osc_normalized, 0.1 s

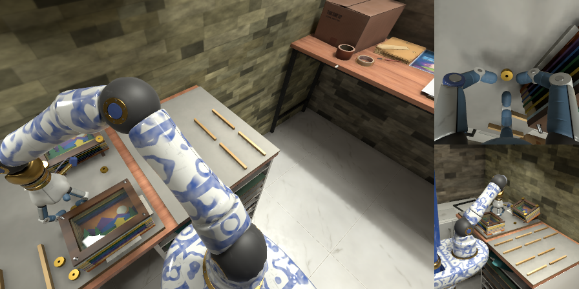R 488 280 47, -1 0 -100, -100 -1 1, 36, tips 0 -26 133, 22 13 132, -22 13 132. Base. Camera 0 103 663, 50 -40 -77, -63 -78 0

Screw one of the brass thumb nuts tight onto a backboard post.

[0.000, 0.000, 0.000, 0.000, 0.000, 0.000, 0.49, 0.000, 0.000, 0.000, 0.000, 0.000, 0.000, 0.000, 0.000, 0.000, 0.000, 0.000, 0.000]
